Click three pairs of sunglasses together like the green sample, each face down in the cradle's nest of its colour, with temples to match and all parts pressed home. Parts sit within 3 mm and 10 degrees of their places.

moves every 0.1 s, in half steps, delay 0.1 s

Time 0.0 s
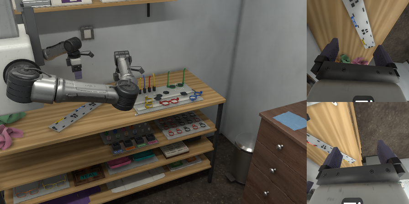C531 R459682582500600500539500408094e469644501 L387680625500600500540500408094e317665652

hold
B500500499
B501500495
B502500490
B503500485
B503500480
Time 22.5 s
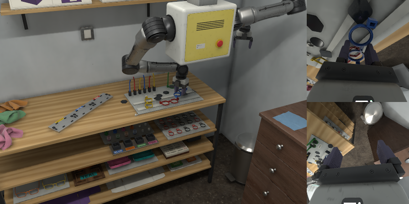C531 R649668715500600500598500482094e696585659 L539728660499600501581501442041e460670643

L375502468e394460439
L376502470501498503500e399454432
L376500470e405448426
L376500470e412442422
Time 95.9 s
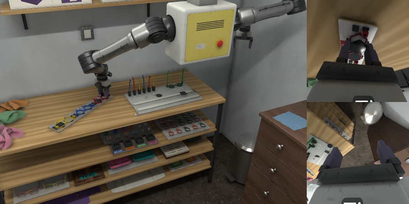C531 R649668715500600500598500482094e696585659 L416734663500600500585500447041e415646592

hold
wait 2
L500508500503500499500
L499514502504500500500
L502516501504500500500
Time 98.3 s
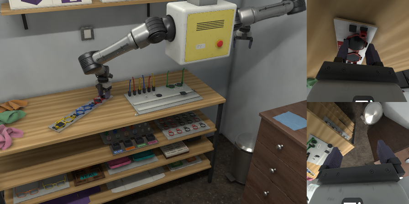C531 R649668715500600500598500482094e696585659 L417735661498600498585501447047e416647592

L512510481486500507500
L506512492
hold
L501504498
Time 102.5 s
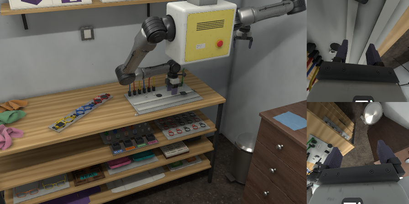C531 R649668715500600500598500482094e696585659 L532728663498600498544499410050e460680627

L580500548503514497500
L545504552503510499500
L519508547501506498500
L501510533
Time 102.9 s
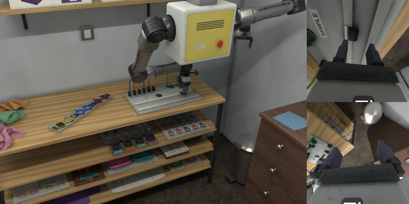C531 R649668715500600500598500482094e696585659 L550728672499600500534500406050e476681638

L495510517
hold
hold
L500500500
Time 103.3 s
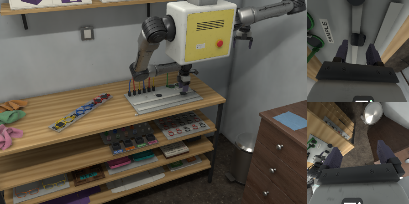C531 R649668715500600500598500482094e696585659 L549730677500600500533500406050e477680640

hold
hold
L502516501
L504532502
L503538499
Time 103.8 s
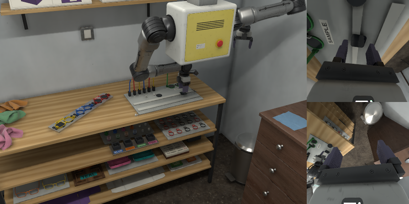C531 R649668715500600500598500482094e696585659 L550732677500600500533500406050e477680639

L501532498
L499520502
L499506502
hold
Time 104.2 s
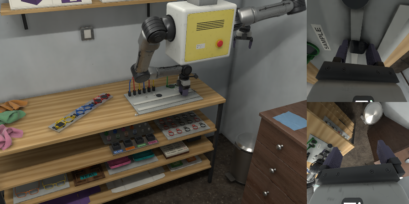C531 R649668715500600500598500482094e696585659 L550738677500600500533500406050e479681638

hold
L500500500500498500495
Le499496506
hold
hold
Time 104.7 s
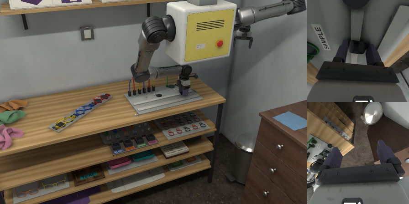C531 R649668715500600500598500482094e696585659 L550738677500600500534500406048e478681638

L500500500500500500495
hold
L500500500500500500495
hold
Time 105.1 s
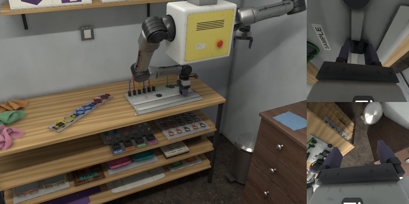C531 R649668715500600500598500482094e696585659 L550738677500600500534500406041e478681639

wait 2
L500492500
L498482499
L489468495
L472460488500498500500
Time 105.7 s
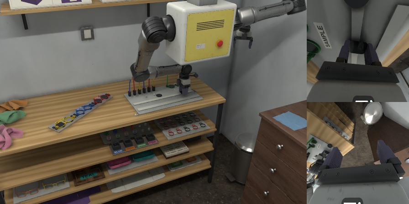C531 R649668715500600500598500482094e696585659 L550735677500600500534500406041e478680639

L447462477500494500500
L424472465500492500500
L402486453499490502500
L390496448499488502500
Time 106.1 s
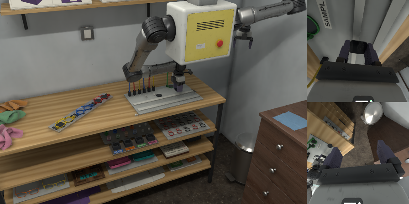C531 R649668715500600500598500482094e696585659 L537728671500600500538500407041e467679635

L383500447500488500500
L383500447500488500500
L385500448500488500500
L387502449500488500500
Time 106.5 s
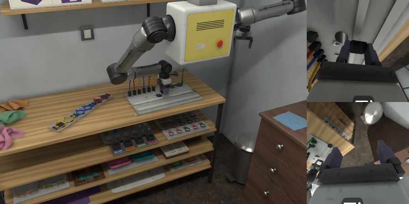C531 R649668715500600500598500482094e696585659 L513728660500600500546500411041e446675619

L387502449500488500500e417446420
L386502446498488499500
L383500447499488502500
L385500448499488502500
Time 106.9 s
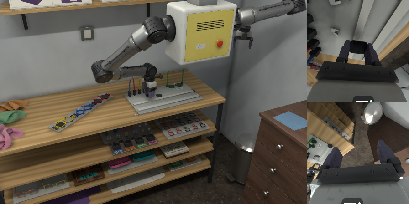C531 R649668715500600500598500482094e696585659 L489728649500600500554500416041e428664602

L387500449500488500500
L385500448500488500500
L385500448500488500500
L385500448500488500500
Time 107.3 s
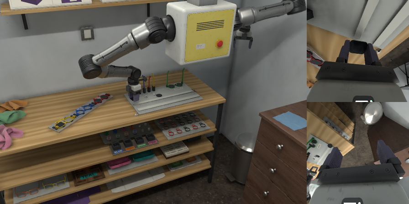C531 R649668715500600500598500482094e696585659 L465728638500600500561500421041e417649584

L385500448500488500500
L385500448500488500500
L385500448500488500500
L385500448500488500500
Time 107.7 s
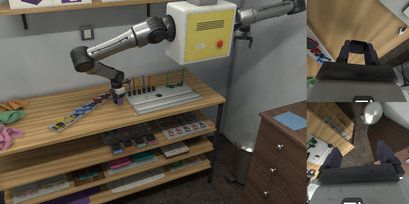C531 R649668715500600500598500482094e696585659 L440728627500600500568500426041e412633570

L387500449499488502500
L385500448499488502500
L387500449500488500500
L385500448500488500500
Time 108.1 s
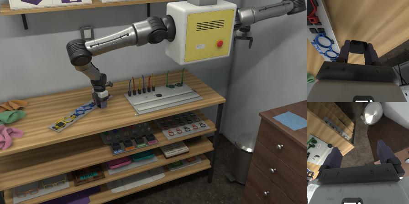C531 R649668715500600500598500482094e696585659 L416728615500600500574500433041e411621563

L386500446500488500500
L388500447500488500500
L392500451500488500500
L401500457499490502500
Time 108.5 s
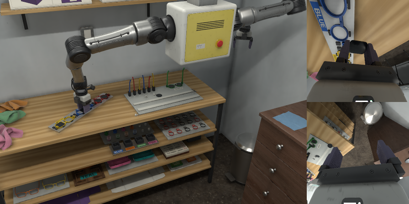C531 R649668715500600500598500482094e696585659 L392728604500600500580500440041e411616560

L416506463499492502500
L433512469500494500500
L453520478500494500500
L471522485
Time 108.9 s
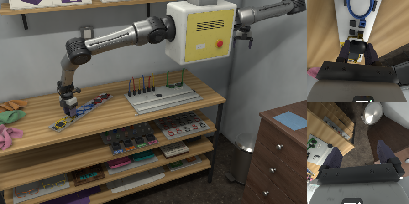C531 R649668715500600500598500482094e696585659 L376730597500600500583500444041e411619561

L489522495
L496516498
Le498502510
hold
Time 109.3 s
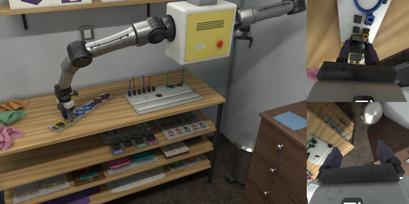C531 R649668715500600500598500482094e696585659 L373734595500600500584500445041e412623563

hold
hold
hold
hold
L501508498501498498500
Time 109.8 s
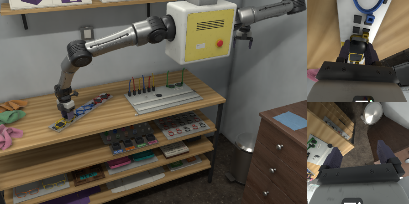C531 R649668715500600500598500482094e696585659 L373734595500600500584500445041e411623564

L503514497503496499500
L503516497503496499500
L503514497
hold
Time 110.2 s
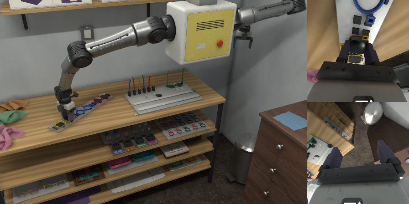C531 R649668715500600500598500482094e696585659 L374736595501600501585500447041e412624564

L500502500
hold
hold
L500500500500500500510
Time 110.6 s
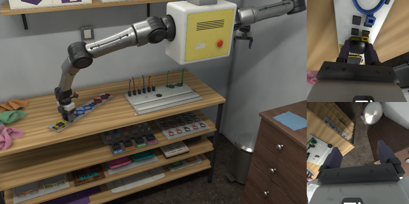C531 R649668715500600500598500482094e696585659 L374737595501600501585500447041e412625564

L500500500500500500506
hold
hold
hold
hold
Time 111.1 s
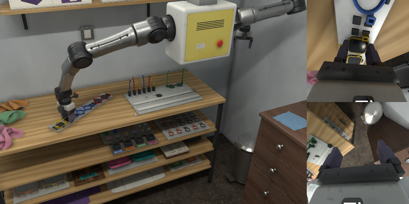C531 R649668715500600500598500482094e696585659 L374737595501600501585500447047e412625564

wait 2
L501500498
L505494493497500503500
L509490484491500505500
L514490473485500509500
L519496467482500512500
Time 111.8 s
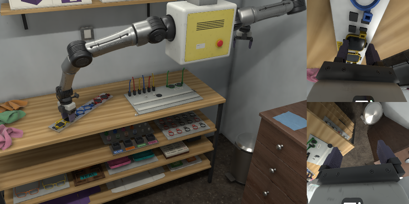C531 R649668715500600500598500482094e696585659 L375736593498600497585500447047e412623563

L516506472485500509500
L509512484491500505500
L504510495
hold
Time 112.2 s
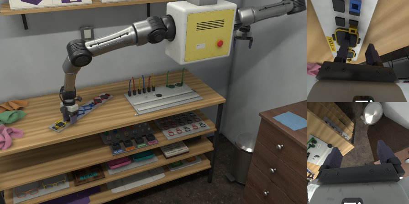C531 R649668715500600500598500482094e696585659 L377737588492599488585500447047e412622562

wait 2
L501510498
L501516498
L503522499
L503526499
